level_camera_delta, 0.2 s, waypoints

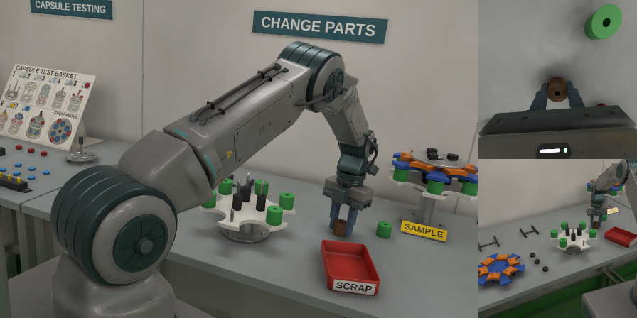R 296 453 929, -1 100 1, 68 1 -73, 34. Base. Camera 476, 3 30 95, 100 -8 0

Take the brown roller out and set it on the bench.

R499506501500500500466 B500500500
